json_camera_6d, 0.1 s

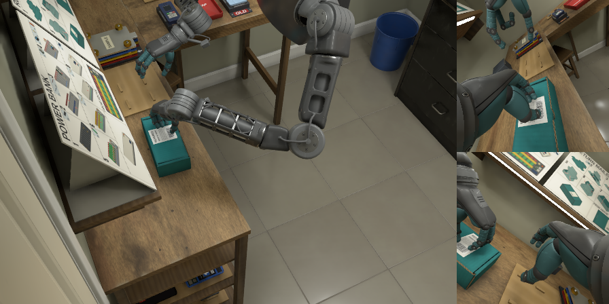R -243 -255 1615, -37 72 59, -77 11 -62, 69, tips 15 5 124, 24 89 126, 6 89 126, -10 41 66. L -191 -82 1599, -6 62 78, 63 63 -46, 24, tips 15 -27 124, 21 -66 125, 4 -67 125, -13 -67 121. Base. Camera 2110, 0 -60 -80
{"right": {"position": [-0.243, -0.255, 1.615], "rotation": [0.514, 0.687, -0.513, -0.774, 0.114, -0.623], "gripper": 0.069, "thumb": [0.015, 0.005, 0.124], "index": [0.024, 0.089, 0.126], "middle": [0.006, 0.089, 0.126], "ring": [-0.010, 0.041, 0.066]}, "left": {"position": [-0.191, -0.082, 1.599], "rotation": [0.776, -0.462, 0.429, 0.628, 0.631, -0.455], "gripper": 0.024, "thumb": [0.015, -0.027, 0.124], "index": [0.021, -0.066, 0.125], "middle": [0.004, -0.067, 0.125], "ring": [-0.013, -0.067, 0.121]}, "base": [0.000, 0.000, 0.000]}

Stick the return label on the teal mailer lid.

{"right": {"position": [-0.242, -0.255, 1.616], "rotation": [0.514, 0.688, -0.513, -0.774, 0.114, -0.623], "gripper": 0.070, "thumb": [0.015, 0.004, 0.124], "index": [0.024, 0.089, 0.126], "middle": [0.006, 0.089, 0.126], "ring": [-0.010, 0.041, 0.065]}, "left": {"position": [-0.190, -0.077, 1.606], "rotation": [0.776, -0.464, 0.428, 0.628, 0.631, -0.455], "gripper": 0.025, "thumb": [0.014, -0.027, 0.124], "index": [0.021, -0.066, 0.125], "middle": [0.004, -0.067, 0.125], "ring": [-0.013, -0.068, 0.122]}, "base": [0.000, 0.000, 0.000]}
